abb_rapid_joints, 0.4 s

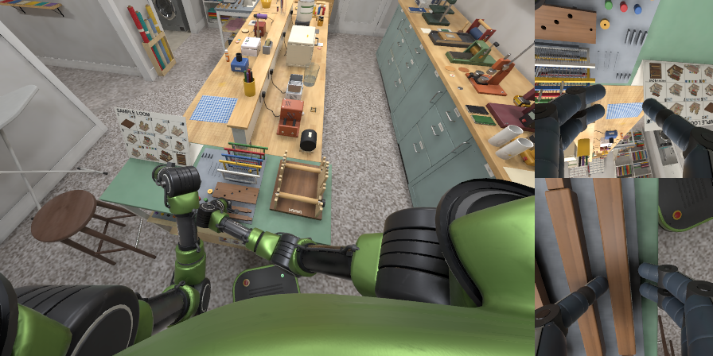R joints -54 18 68 -43 -81 -102, 438 131 27, 1 -10 -99, -94 35 -5, 30, tips 0 -24 146, 12 23 147, -12 23 147. L joints -10 -1 137 -47 -93 -105, 516 248 326, 57 4 -82, 21 96 19, 38, tips 0 28 146, 12 -27 147, -12 -27 147. Torso joints 768. Base. Camera 101 -10 899, 51 -9 -85, -17 -99 0
T_ROB_R: MoveAbsJ [-54.2,18.0,68.4,-42.9,-80.8,-102.3], vmax, fine, tool0;
T_ROB_R: g_MoveTo 30.4;
T_ROB_R: Set_thumb [0.0,-24.2,145.5];
T_ROB_R: Set_index [11.5,23.1,146.6];
T_ROB_R: Set_middle [-11.5,23.4,146.7];
T_ROB_L: MoveAbsJ [-9.9,-1.0,137.2,-47.4,-92.7,-105.3], vmax, fine, tool0;
T_ROB_L: g_MoveTo 37.9;
T_ROB_L: Set_thumb [0.0,28.1,145.7];
T_ROB_L: Set_index [11.5,-26.9,146.6];
T_ROB_L: Set_middle [-11.5,-27.0,146.9];
Set_torso [768.4];
Set_base [0.0,0.0,0.0];

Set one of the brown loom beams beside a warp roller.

T_ROB_R: MoveAbsJ [-54.1,18.0,68.3,-42.9,-80.6,-102.2], vmax, fine, tool0;
T_ROB_R: g_MoveTo 23.6;
T_ROB_R: Set_thumb [0.0,-23.2,145.5];
T_ROB_R: Set_index [11.5,15.6,146.6];
T_ROB_R: Set_middle [-11.5,15.8,146.8];
T_ROB_L: g_MoveTo 38.1;
T_ROB_L: Set_thumb [0.0,28.0,145.7];
T_ROB_L: Set_index [11.5,-27.4,146.4];
T_ROB_L: Set_middle [-11.5,-27.8,146.6];
Set_base [0.0,0.1,0.0];
